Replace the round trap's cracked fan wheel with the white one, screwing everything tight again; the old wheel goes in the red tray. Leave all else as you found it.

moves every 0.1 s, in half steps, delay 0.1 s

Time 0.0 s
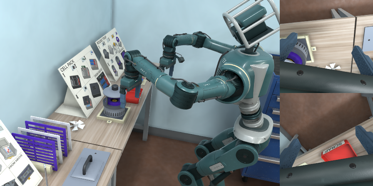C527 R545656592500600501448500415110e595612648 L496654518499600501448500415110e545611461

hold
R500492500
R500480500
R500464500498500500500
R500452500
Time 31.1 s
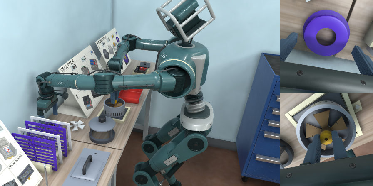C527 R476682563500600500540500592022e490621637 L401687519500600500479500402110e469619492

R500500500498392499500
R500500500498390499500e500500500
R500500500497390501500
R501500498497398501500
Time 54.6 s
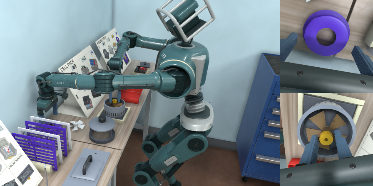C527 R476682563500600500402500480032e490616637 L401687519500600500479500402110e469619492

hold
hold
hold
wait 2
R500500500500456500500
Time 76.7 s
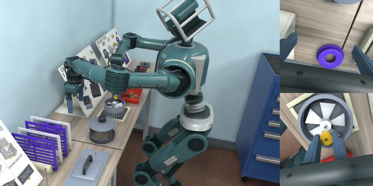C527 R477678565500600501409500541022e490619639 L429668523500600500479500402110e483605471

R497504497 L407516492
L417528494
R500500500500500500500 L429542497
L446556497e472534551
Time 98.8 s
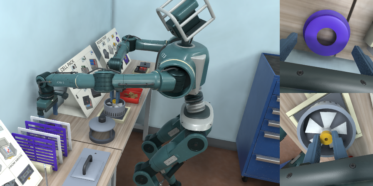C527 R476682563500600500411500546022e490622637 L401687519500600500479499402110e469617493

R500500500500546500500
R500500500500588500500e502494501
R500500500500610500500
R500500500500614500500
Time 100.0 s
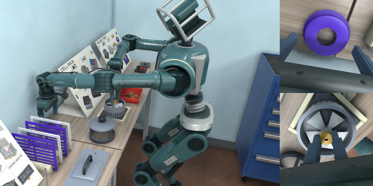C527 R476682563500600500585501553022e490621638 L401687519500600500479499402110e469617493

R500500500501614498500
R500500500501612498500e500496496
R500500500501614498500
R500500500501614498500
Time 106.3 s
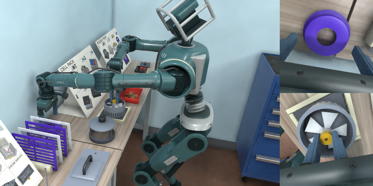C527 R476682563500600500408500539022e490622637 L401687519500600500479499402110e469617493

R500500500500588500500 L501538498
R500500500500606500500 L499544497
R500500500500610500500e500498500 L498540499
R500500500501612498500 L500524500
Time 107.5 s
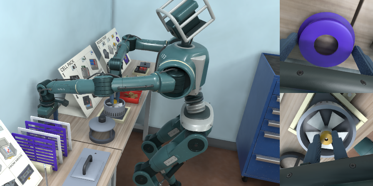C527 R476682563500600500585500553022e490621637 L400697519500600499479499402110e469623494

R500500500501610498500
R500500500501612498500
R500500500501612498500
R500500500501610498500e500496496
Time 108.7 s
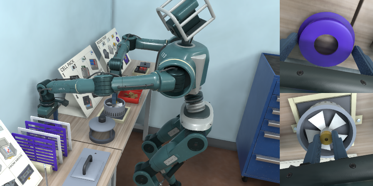C527 R476682563500600500481500402022e490620637 L400697519500600500479499402110e469623494

R500500500500558500500
R500500500500552500500
R501500498498544499500
R500500500500528500500
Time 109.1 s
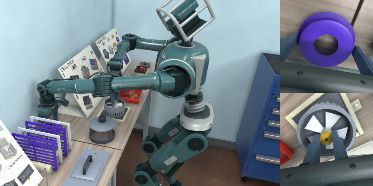C527 R476682563500600500443500418023e490620637 L400697519500600499479499402110e469623494

R500500500500512500500
hold
hold
R500500500500504500521 L500500500500500500460
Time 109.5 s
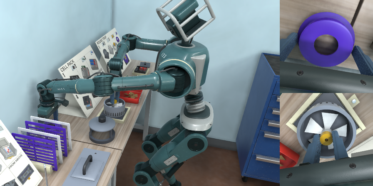C527 R476682563500600500434500425024e490620637 L400697519500600499479499402110e469623494

L500500500500500500460
L500500500500500500460
R500500500500500500500 L500500500500500500460
L500500500500500500490
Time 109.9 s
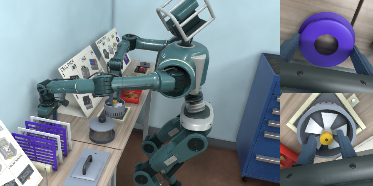C527 R476682563500600500433500426045e490620637 L400697519500600499479499402096e469623494

L500500500500500500490
R500490500 L500492500500500500490
R500472500 L500474500
R504458512e503472510 L504450501
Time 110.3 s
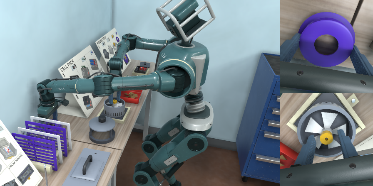C527 R476681563500600500433500426045e490619637 L400696519500600499479499402096e469622494

R511454528e506468528 L510426502
R517458551500500500540 L518418503
R526464574500500500540 L526418504
R532474591500500500540 L539428504501500498500
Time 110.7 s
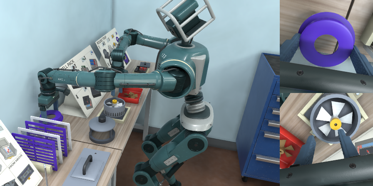C527 R479671571500600500433500426051e492614644 L403680519499600500479499402096e471615490

R536482601500500500540 L554434505
R537488606501500498540 L566448506
R538494608501500498537e558494601 L574464507
R538498608 L579480511e535478451
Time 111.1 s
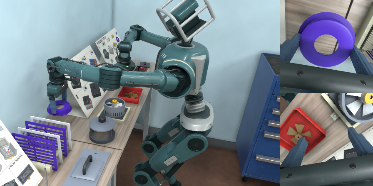C527 R486668593500600499433499426087e500612665 L415667520499600500479500402096e476607480

R539500607 L587490514
R535500594 L593496525
R524502571 L594500540
R515502546 L591502554
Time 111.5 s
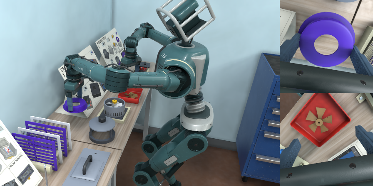C527 R494667614500600499433499426110e515613685 L434665525499600500479500402096e483604470

L584502566e495486513
R500500504 L579502575501488498500e488478525
L577504578500468500500
L575504578500444500500
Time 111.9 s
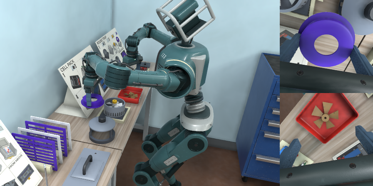C527 R495668618500600500433500426110e521614690 L452666539499600500486500401096e484601471

L574506577501424498500
L570512576501414498500e475474561
L567520572500410500500e476472568
L555526559500410500500e479482561
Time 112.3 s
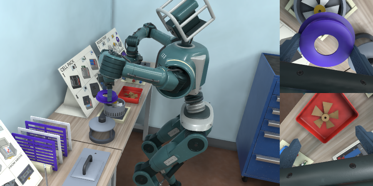C527 R495667618500600500433500426110e521613689 L468668556500600499541500409096e478596482

L540534541500410500500e483492549
L523536524500418500500e487498534
L511532511500430500500e492502521
L501520503502454501500e497502507
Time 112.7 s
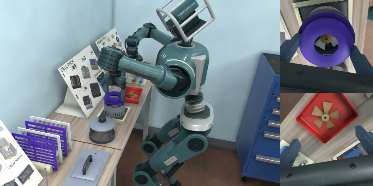C527 R495667618500600500433500426110e521613689 L475675564500600499587500450096e475593494

L498510499502480501500
hold
hold
hold
L500504500
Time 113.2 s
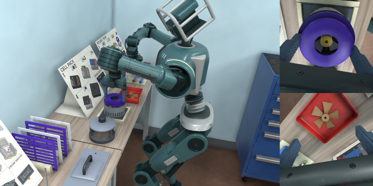C527 R495668618500600500433500426110e521613689 L475677564500600500593500463096e474594494

L502510501
L502514501
L500512500
L498508499
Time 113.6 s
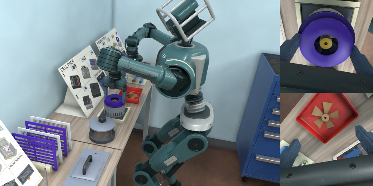C527 R495668618500600500433500426110e521613689 L475679564500600500593500463096e474595495

hold
hold
L501502498498500499514
hold
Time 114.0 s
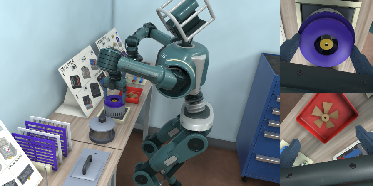C527 R495668618500600500433500426110e521613689 L475680564500600501593501463096e474595495

L500500500
hold
L499496502
L500480500
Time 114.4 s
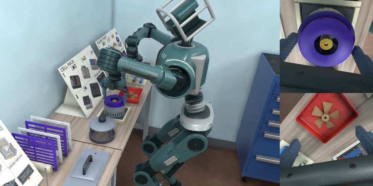C527 R495668618500600500433500426110e521613689 L475680564500600500593500463110e473595495

L501460498
L498446489
L494446476
L488454453
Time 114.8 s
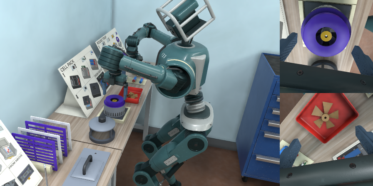C527 R495668618500600500433500426110e521613689 L475671562500600500593500463110e476592492

L484466430500500500460
L481478409500500500460e547508409
L479488398500500500460e556514408
L478494395498500499463e558528409
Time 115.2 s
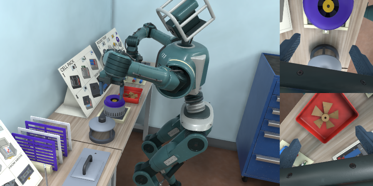C527 R495668618500600500433500426110e521613689 L471664546500600500593500463094e483592477

L478500395e560540416
L478502395e563544423
L478504400e561544435
L481508420
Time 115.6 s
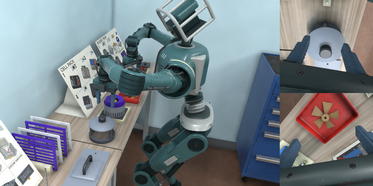C527 R495668618500600500433500426110e521614689 L467664523500600500593500463062e497600458

L487510444
L494508472
hold
hold
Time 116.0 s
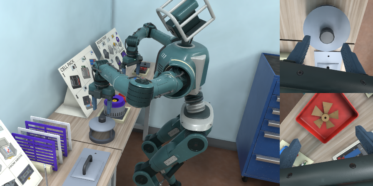C527 R495668618500600500433500426110e521613689 L464666513500600500593500463062e504606450

L500500500
L500502500500500500483
L501512498
L501524498
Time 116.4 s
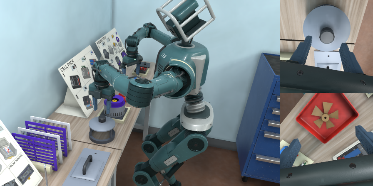C527 R495668618500600500433500426110e521613689 L464666513500600500593500463051e504606450

L501538498
L501546498e497522497
L503542499e497524497
L500528500e496516500
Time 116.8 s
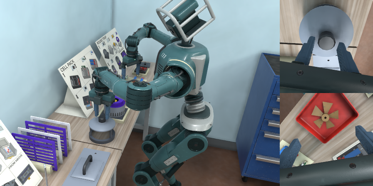C527 R495668618500600500433500426110e521613689 L465675513500600499593499463045e504609450

L499512502
hold
L500500500
L500500500500500500460
L500500500500500500460
L500500500500500500460
hold
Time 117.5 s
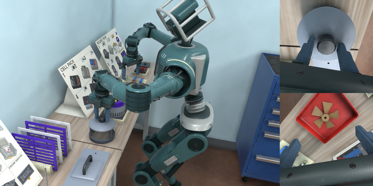C527 R495668618500600500433500426110e521613689 L465677513500600500593500463045e503611450

hold
L500500500500500500460
L500500500500500500465
hold
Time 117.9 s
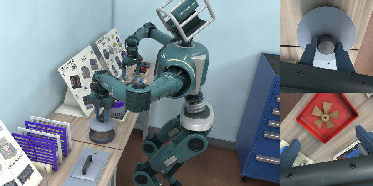C527 R495668618500600500433500426110e521613689 L465677513500600500593500463034e503611450

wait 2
L500484500
L500464500500498500500
L500438504
L501422509500498500500
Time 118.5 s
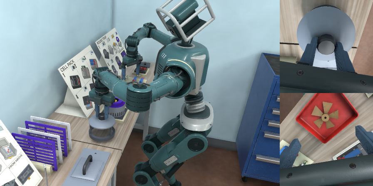C527 R495668618500600500433500426110e521613689 L465672513500600500593500464034e504610450

L503418516500498500500
L504426523500498500500
L507438533500498500500
L508446541500498500500e479458528
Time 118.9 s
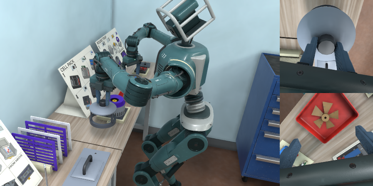C527 R495668618500600500433500426110e521613689 L466655517500600500594500465034e503606451

L511452556500498500500
L512462569500498500500
L515474580500498500500
L517486585500498500500
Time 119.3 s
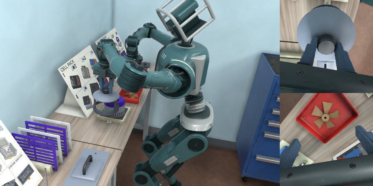C527 R495667618500600500433500426110e521614689 L468646530500600499594500466034e497596459

L520496593e456456571
L520502600502498501500e456458582
L520510600e459468585
L519518591501498498500e463480582
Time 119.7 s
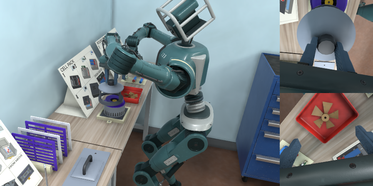C527 R495668618500600500433500426110e521613689 L472645550499600499595500468034e487587475

L514528570
L508534546502498501500
L503532520502498501500
L502524505
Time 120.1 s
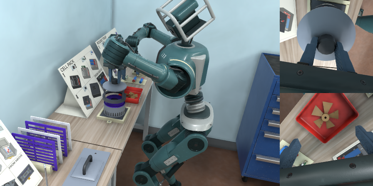C527 R495668618500600500433500426110e521613689 L475652564500600500595500469034e480585490

L500512500
hold
hold
L501510498
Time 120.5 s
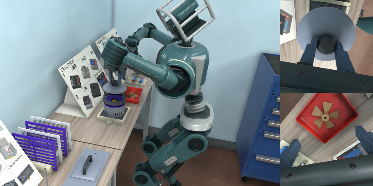C527 R495668618500600500433500426110e521613689 L475654564500600500595500469034e479586490

L503520497
L503524497
L500520500500502500500
L500512500500518500500
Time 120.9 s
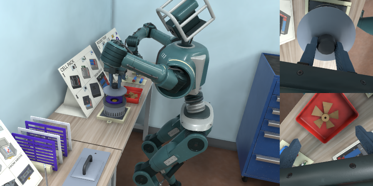C527 R495668618500600500433500426110e521613689 L475658563500600500595500469035e479587490

L500504500500540500500
L501504498500572500500e495512496
L498504499500596500500
L498504499501608498500
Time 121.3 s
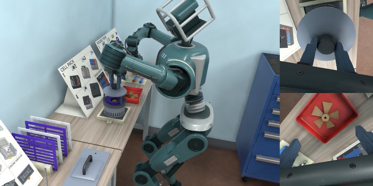C527 R495668618500600500433500426110e521613689 L475659564500600500576500435034e478589490

L498504499503610499500e492524493
R500500500 L498504499503612499500
L498504499501610498500
L498504499501610498500e493522497
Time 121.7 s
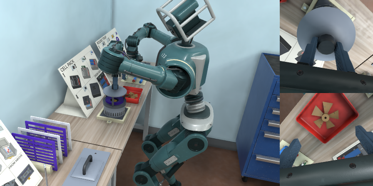C527 R495668618500600500433500426110e521613689 L475659564500600500506500400034e476594490

L498502499503608499500
L500502500501610498500e494516498
L500502500501610498500
L500502500501610498500
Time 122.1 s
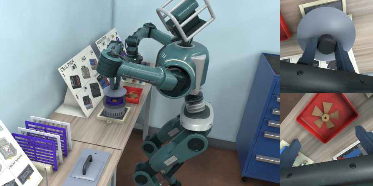C527 R495667618500600500433500426110e521613689 L475659564499600499432499427034e474598489

L500502500501608498500e496516499
L500502500501608496500
L500502500501608496500
L500502500501606496500e496516499
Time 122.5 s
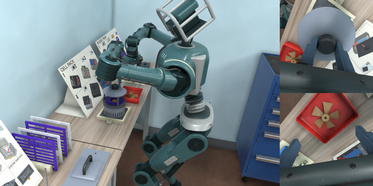C527 R495668618500600500433500426110e521614689 L475659564499600500400499499034e473602489

L502502501501608498500
L502502501501610498500
L502502501499608497500e496516500
L500502500499608497500
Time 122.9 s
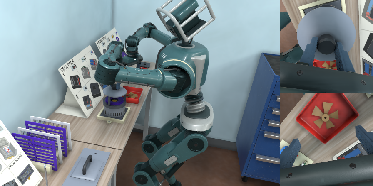C527 R495668618500600500433500426110e521613689 L475659564499600500430499571034e472605489

L502502501499608497500
L502502501499608497500e496512505
L500502500499608497500
L500502500499608497500
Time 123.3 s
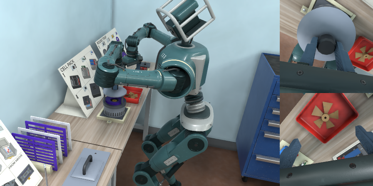C527 R495667618500600500433500426110e521613689 L475659564499600500502500600034e472608489

L501502498498610499500e497510501
L501502498500608500500
L500502500500600500500
L500502500500564500500
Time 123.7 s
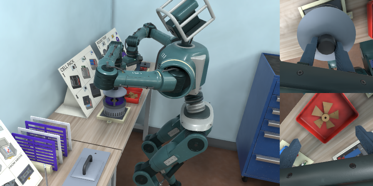C527 R495668618500600500433500426110e521613689 L475659564500600500573500568034e471611489

L500500500500524500500
hold
hold
L500502500500500500510
hold
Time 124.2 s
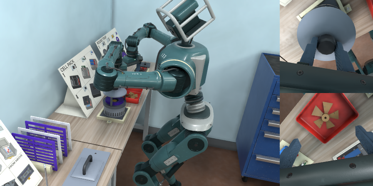C527 R495668618500600500433500426110e521613689 L475659564500600500585500552034e471612489

hold
hold
L500500500500492500500
L500500500500458500500e503486499
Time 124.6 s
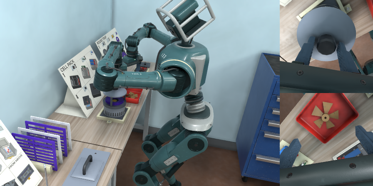C527 R495668618500600500433500426110e521613689 L475660564500600500585500552044e471613489

L500500500500420500500
L500498500500402500500
L500500500498398499500
L500500500498398499500
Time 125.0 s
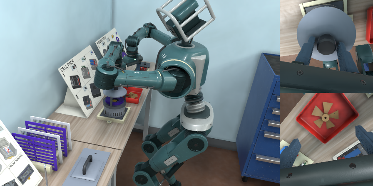C527 R495668618500600500433500426110e521613689 L475660564500600500550500586044e471610489

L500500500499398502500e503484497
L500498500499396502500
L500498500500398500500
L500500500500398500500e504484501
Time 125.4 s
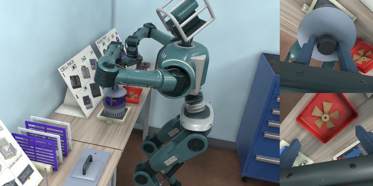C527 R495667618500600500433500426110e521613689 L475660564500600500476500597044e472608489

L498502499498398499500
L500500500498398499500
L500500500500398500500
L500500500499398502500e504482500
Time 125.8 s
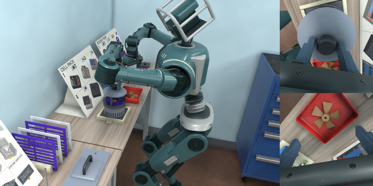C527 R495668618500600500433500426110e521613689 L475660564500600500416500554044e472605489

L500500500499398502500
L499498502500396500500
L500500500500398500500e504484500
L500500500500398500500
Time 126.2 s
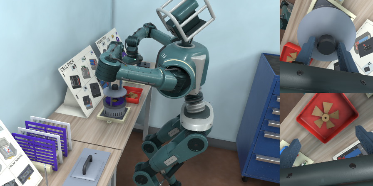C527 R495668618500600500433500426110e521613689 L475660564500600500402500481044e473602489

L500500500500398500500
L498500499498398499500e506482502
L500500500498398499500
L499500502500396500500
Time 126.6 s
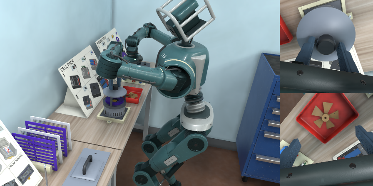C527 R495668618500600500433500426110e521614689 L475660564500600500442500419044e474599489

L500500500499404502500
L500500500500440500500
L502500501500478500500
hold
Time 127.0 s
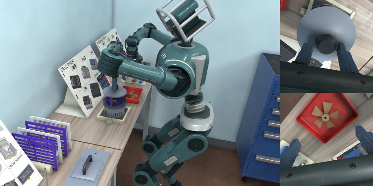C527 R495668618500600500433500426110e521614689 L475660564500600500502500400044e475596490

L500500500500500500460
L500500500500500500460
L500500500500500500460
hold
